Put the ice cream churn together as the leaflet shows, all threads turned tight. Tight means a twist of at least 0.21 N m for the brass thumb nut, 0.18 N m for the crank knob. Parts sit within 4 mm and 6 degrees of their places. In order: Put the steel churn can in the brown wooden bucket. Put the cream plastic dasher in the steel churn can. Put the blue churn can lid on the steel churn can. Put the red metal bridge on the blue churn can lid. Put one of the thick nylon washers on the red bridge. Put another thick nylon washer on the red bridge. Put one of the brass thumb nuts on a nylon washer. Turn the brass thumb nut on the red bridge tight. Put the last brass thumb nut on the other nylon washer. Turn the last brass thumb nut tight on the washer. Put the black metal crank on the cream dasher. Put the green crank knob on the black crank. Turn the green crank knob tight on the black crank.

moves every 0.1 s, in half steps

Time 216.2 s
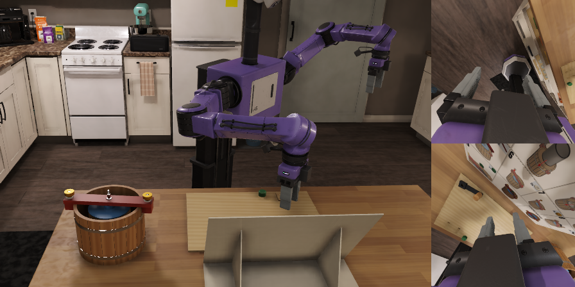C525 R556655490500600501447501415042e482612540 L667622659501600500439501421094e627579740

hold
hold
hold
hold
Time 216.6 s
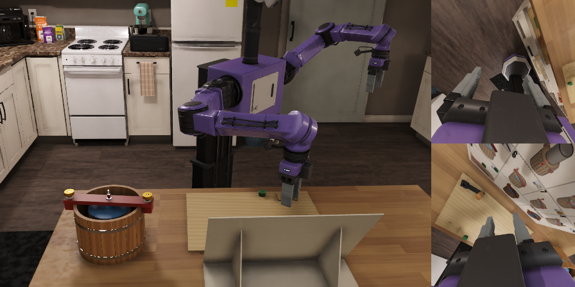C525 R556655491500600501447501415042e482612540 L667622660501600500439500421094e627579740

hold
R504502514500482500500 L498502509
R510510513500460500500 L495502506
R517520514500430500500
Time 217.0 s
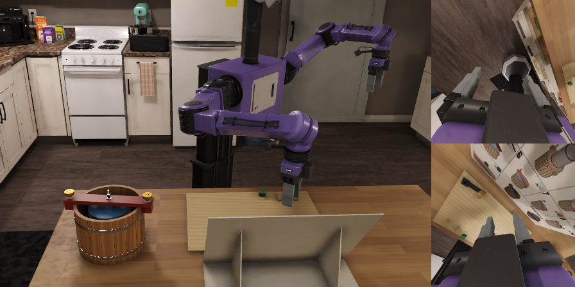C525 R557655492500600501455501411042e482612540 L667622661500600500439500421094e627579740

R523526516498408499500 L494500501
R528528520498394499500
R533528523500388497500
R533528523501386498500
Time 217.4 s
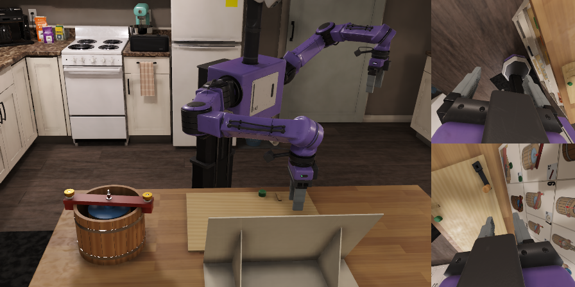C525 R562659494500600501510501401042e485612539 L667622660500600500439500421094e627579740

R533530523501384498500
R531532522498384499500
R531532522498384499500
R531530522498384499500
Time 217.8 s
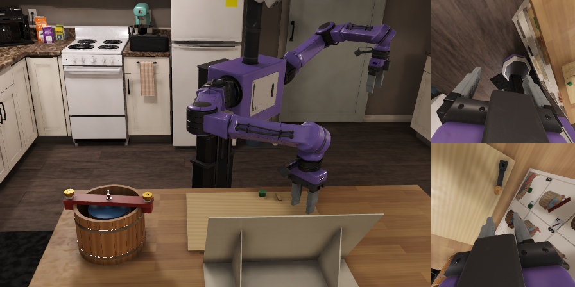C525 R568665498500600501571500429042e488611539 L667622660500600500439500421094e627579740

R531528522500384500500
R531530522501386498500e571510495
R531530522501386498500
R531532522501386498500
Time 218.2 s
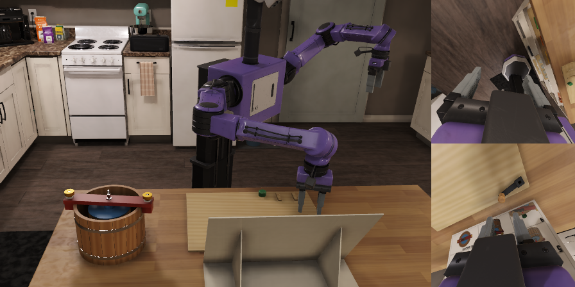C525 R574669501500600501599500489042e493612538 L667622661500600500439500421094e627579740

R531530522500384497500
R530530524500384497500
R530528524498384499500
R530528524498384499500
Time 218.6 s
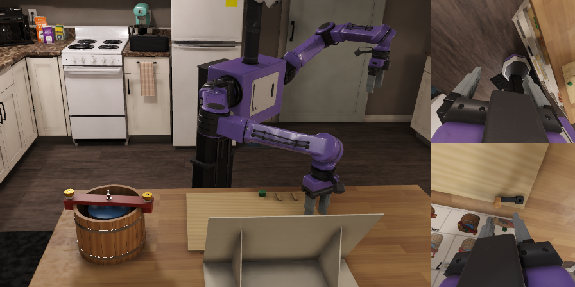C525 R580674504500600501584500555042e497612538 L667622661500600500439500421094e627579740

R531530522498384499500
R531532522501384498500
R531536522501386498500
R531542522501390498500
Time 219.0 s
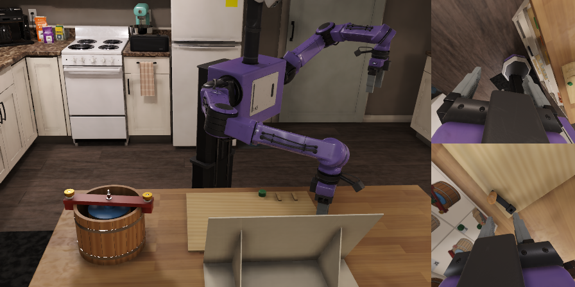C525 R586680508500600501530499595042e503612538 L667622661500600500439500421094e627579740

R531546522498398499500
R523546519498420499500
R516540515500444500500
R507526508500470500500
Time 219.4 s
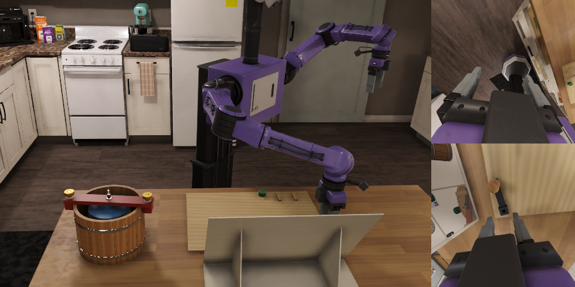C525 R591687511500600501480499598042e509614538 L667622661500600500439500421094e627579740

R501512506
hold
hold
hold
hold
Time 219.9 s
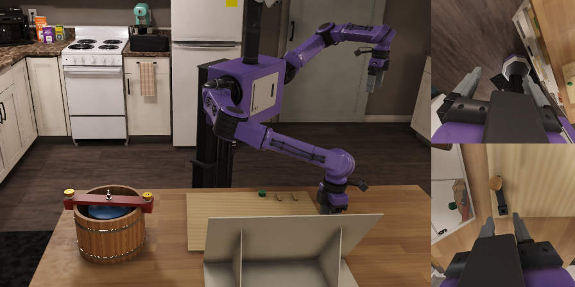C525 R592689511500600501474499597042e510614539 L667622660500600500439500421094e627579740

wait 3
R492500507
R491500508
R489500507
R492500504
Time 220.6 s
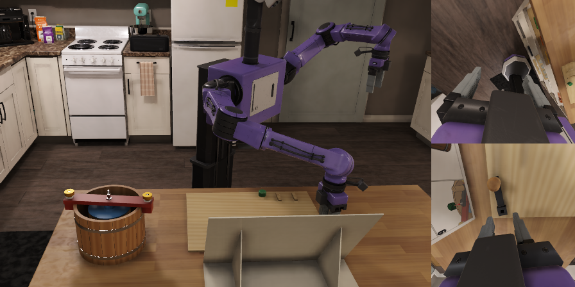C525 R592688512500600501474499597042e509614538 L667622660500600500439500421094e627579740

hold
R495500503
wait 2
R496520502500498500500e543526506
R494540501
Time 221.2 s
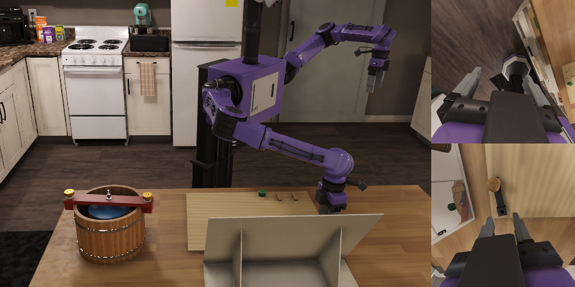C525 R592689512500600501474499597042e509615538 L667622661500600500439500421094e627579740

R494562501
R496566499500498500500
R496558502
R496540502
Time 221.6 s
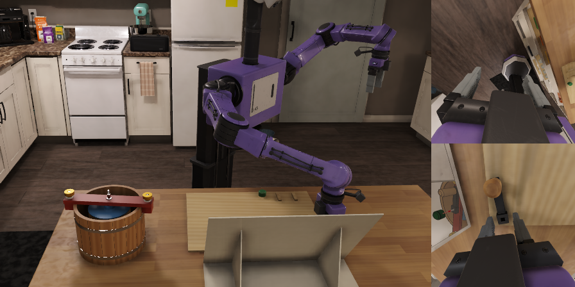C525 R592699511499600501473499596042e511620539 L667622660500600500439500421094e627579740

R495520503
R495508503
hold
R495502503500500500479
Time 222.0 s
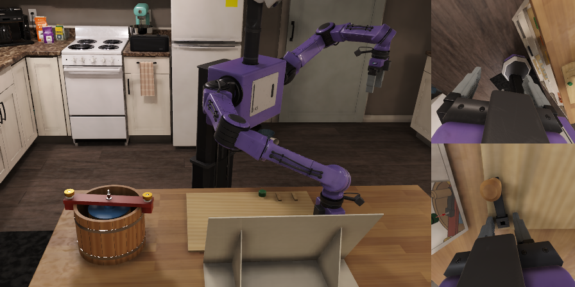C525 R592702511500600501472499596042e511621539 L667622661500600500439500421094e627579740

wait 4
R493500502500500500495
hold
hold
hold
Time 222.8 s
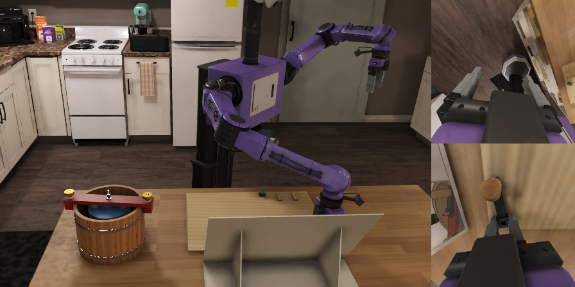C525 R592702511500600501472499596025e511621539 L667622660500600500439500421094e627579740

R496484502500500500504
R496462502
R494428501
R488398498498498499500
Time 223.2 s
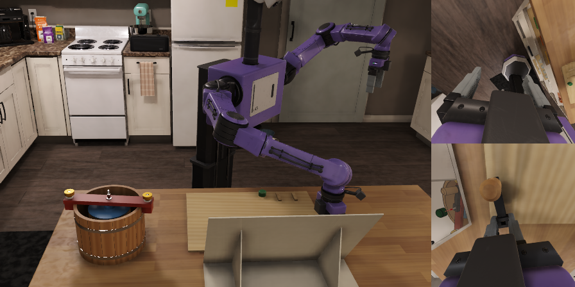C525 R592694511500600501472499596025e510618539 L667622660500600500439500421094e627579740

R469378488499494502500
R447368476499490502500
R421372461500488500500
R403382451502486501500
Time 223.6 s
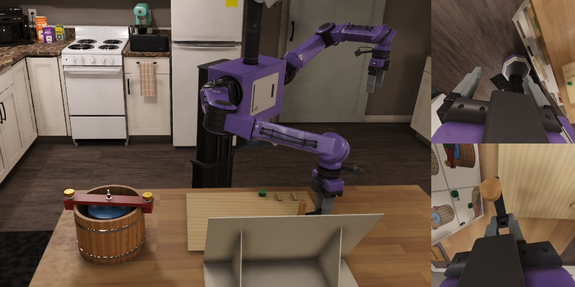C525 R584673506501600500467500594025e501609538 L667622661500600500439500421094e627579740

R390394443502486501500
R384400441500486503500
R379404440500486503500
R379410440500486503500
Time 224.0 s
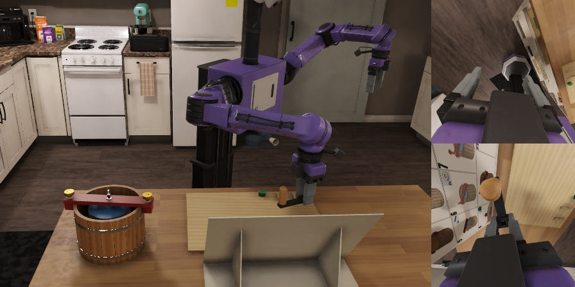C525 R565656496501600500459500591025e488604540 L667622660500600500439500421094e627579740

R382424442502488501500
R391440447502490501500
R411462457
R432480469499496502500
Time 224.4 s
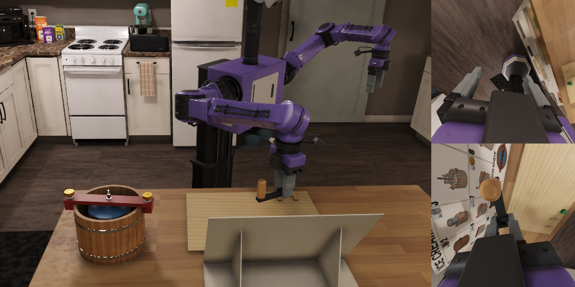C525 R549646487501600501454499589025e479603542 L667622660500600500439500421094e627579740

R458492482
hold
hold
hold
hold
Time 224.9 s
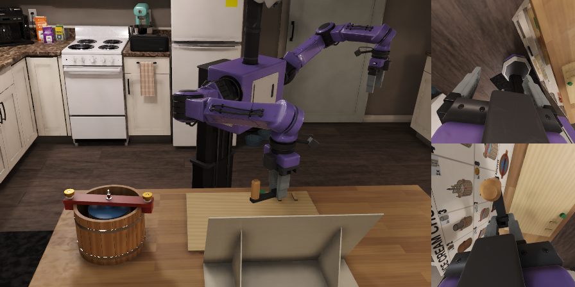C525 R546646485501600500453500588025e477603542 L667622660500600500439500421094e627579740

B500500497
B500500487
B499500472
R490500503 B499500457
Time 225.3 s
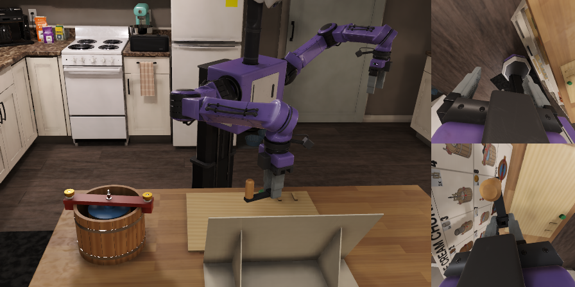C525 R540645485500600500457500590025e473603544 L667622656500600500436500423094e629579736

R486502502 L492498501 B500500446
L492498501 B500500436
R492500504 L497500500 B500500426
B498500418
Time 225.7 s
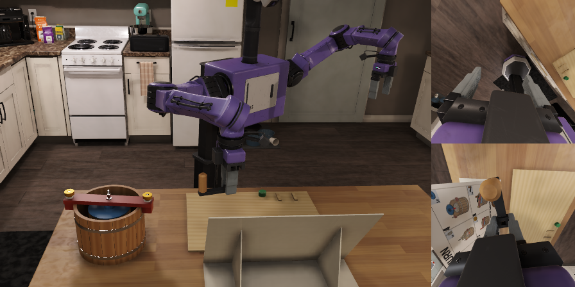C525 R508643488500600500473500596025e452603554 L664622633500600499424499435094e639578714

R481520479 L483502476501502498500 B500499421
B502499425
R461522479 L456486475 B503499429
B502499435
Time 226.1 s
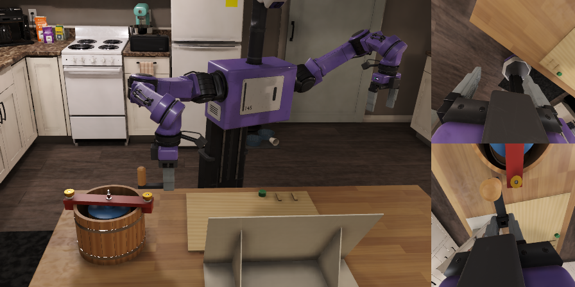C525 R466647493500600501495499600025e428605572 L651623601500600500411500454094e644575685

R500494500 B501499446
L520506491 B500500459
R530506472 L530518475 B501500474
L514512476 B502500488
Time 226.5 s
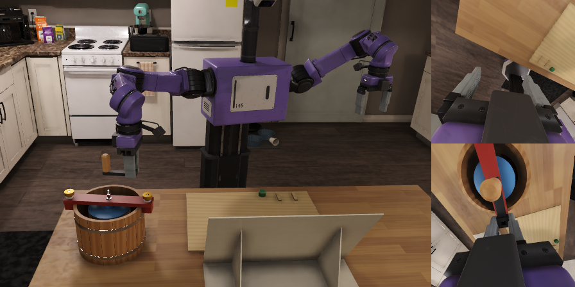C525 R445645503500600499507501600025e420603582 L641622587500600499406500466094e643574665

R497508485 L495496493
hold
L494490513498498499500
L503498502
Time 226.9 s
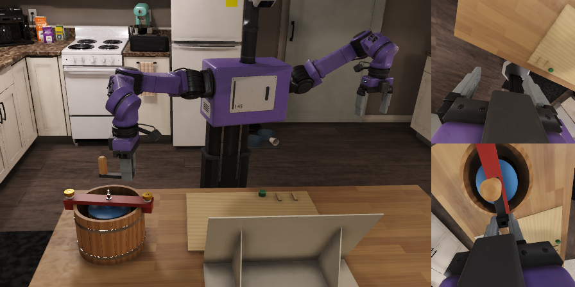C525 R442645503501600500508500600025e420603582 L639622586500600499406500466094e644574664

R507504488
hold
hold
hold
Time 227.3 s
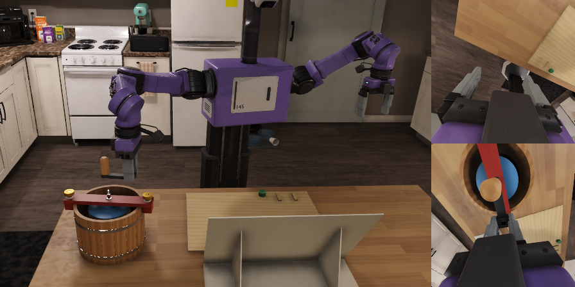C525 R444646502500600500508500600025e420603581 L640622585500600500406500466094e643574665

L497496500
R502500494
hold
hold
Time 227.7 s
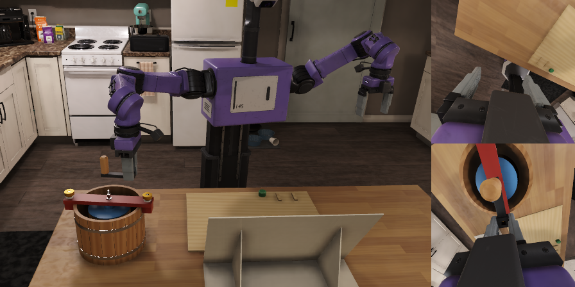C525 R444645502500600500508500600025e420603581 L640622586500600500406500466094e643574665

R478506495500498500500 L493502499
R456508498 L493502502
R430512498500494500500
R417514495501492498500
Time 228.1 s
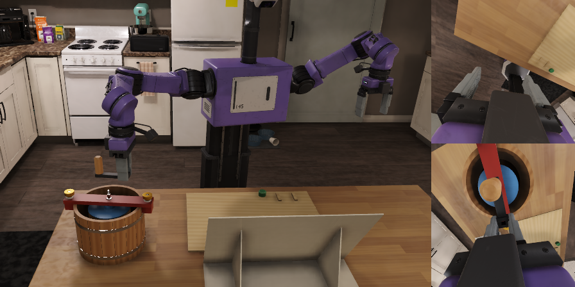C525 R438646503500600499507501600025e419604583 L640623586500600500406500465094e644574665

R421516493
R438516491
R463512491502496501500
hold
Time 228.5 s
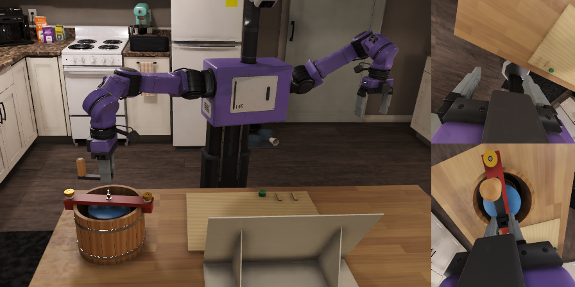C525 R427648503500600499504501600025e418605584 L640623586500600500406500466094e644575665

hold
R499504492501500498500
hold
R497504490
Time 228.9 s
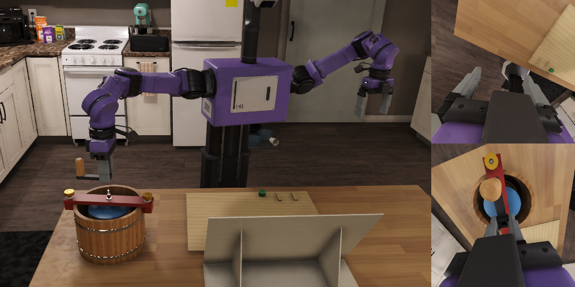C525 R426648503500600499503501600025e418605584 L640623586500600500406500466094e644574665

hold
hold
hold
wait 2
R499506489
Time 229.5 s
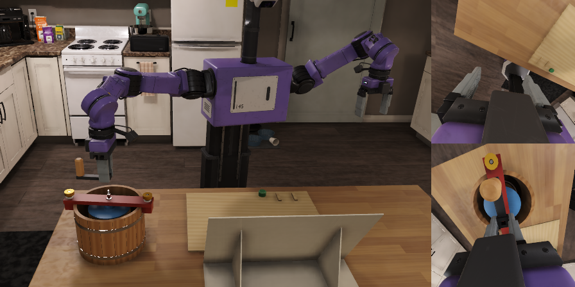C525 R426648503500600499503501600025e418605584 L640623586500600500406500466094e644574665

R498508486
hold
hold
hold
hold
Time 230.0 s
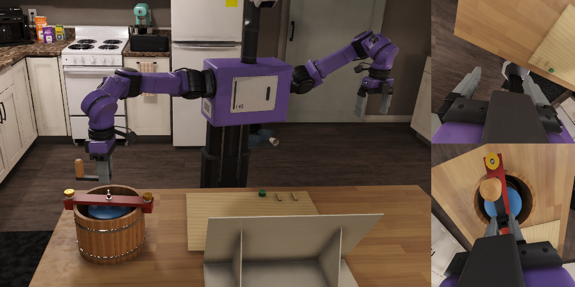C525 R426648502500600499503501600025e418605583 L640623586500600500406500466094e644574665

hold
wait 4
R502520491
R505536491
R506548489
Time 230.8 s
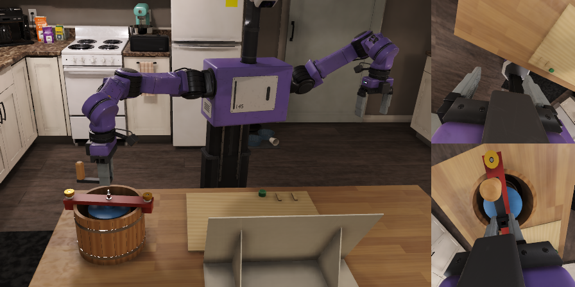C525 R427651502500600499503501600025e418606583 L640623586500600500406500466094e644574665

R505550491
R503546490
R501542493
R499538492
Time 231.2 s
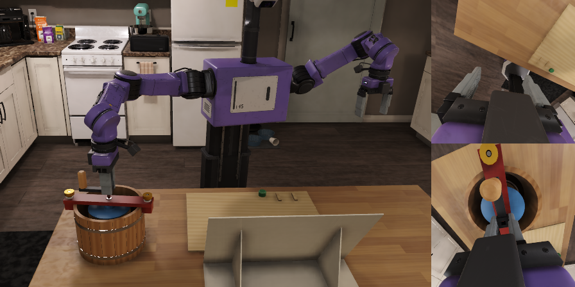C525 R427658502500600499503501600025e418608583 L640623586500600500406500466094e644574665

R499536492
R499534492
R500528490
R499522492
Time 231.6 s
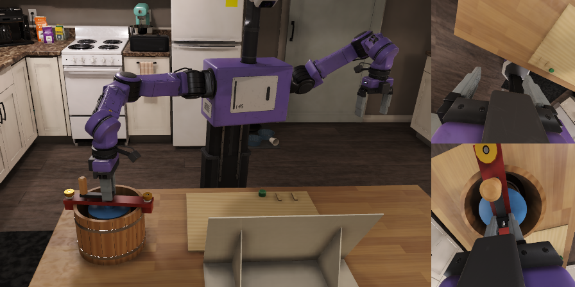C525 R427663502500600499503501600025e417609583 L640623586500600500406500466094e644574665

hold
hold
R499508492
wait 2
R499508492501500498513
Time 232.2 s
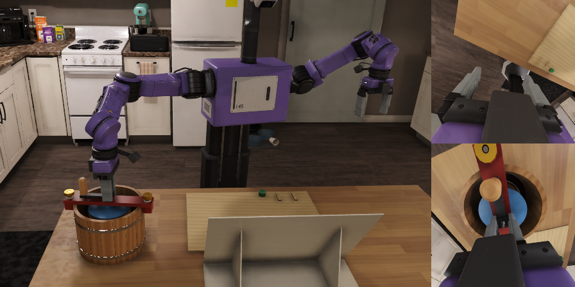C525 R427663502500600499503501600025e417609583 L640623586500600500406500466094e644574665

hold
hold
hold
R499496492
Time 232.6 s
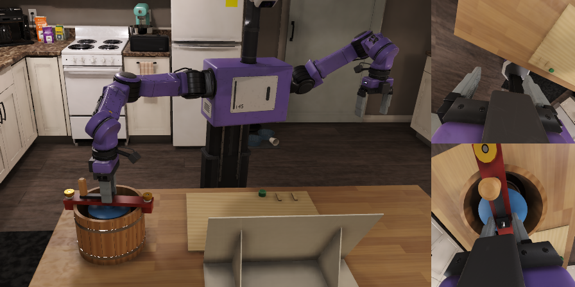C525 R427663502500600499503501600038e417609583 L640623586500600500406500466094e644574665

R499478492
R511456499503496500500
R534438515503490500500
R567444538503480500500
